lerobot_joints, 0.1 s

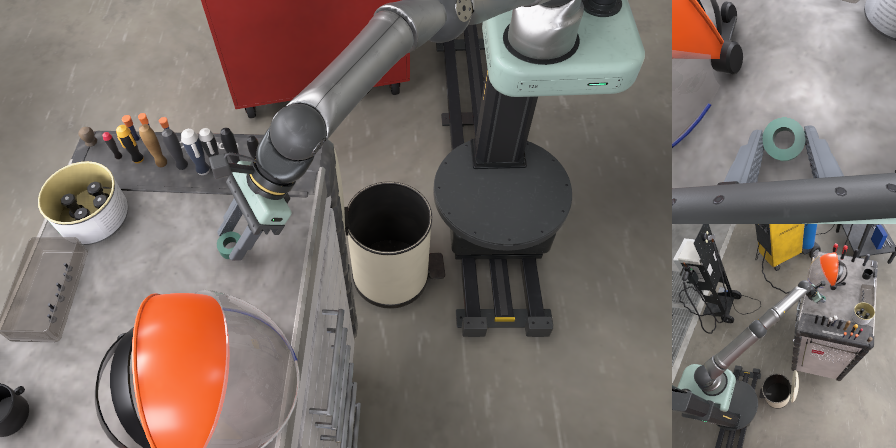R joints 47 65 31 28 -48 56 -147, 658 -587 1006, 31 -56 -77, -87 -49 0, 41. Torso joints 458. Base. Camera 1163 -332 1823, -54 -9 -83, -4 100 -9
{"j1.pos": 47.2, "j2.pos": 65.0, "j3.pos": 30.7, "j4.pos": 27.6, "j5.pos": -48.0, "j6.pos": 56.0, "j7.pos": -146.8, "grip.pos": 37, "t1.pos": 458.4, "forward.pos": 0.0, "left.pos": 0.0, "turn_left.pos": 0.0}

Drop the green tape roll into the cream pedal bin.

{"j1.pos": 48.8, "j2.pos": 58.4, "j3.pos": 30.6, "j4.pos": 34.9, "j5.pos": -47.2, "j6.pos": 56.5, "j7.pos": -144.9, "grip.pos": 28, "t1.pos": 458.5, "forward.pos": -0.2, "left.pos": 0.0, "turn_left.pos": 0.0}
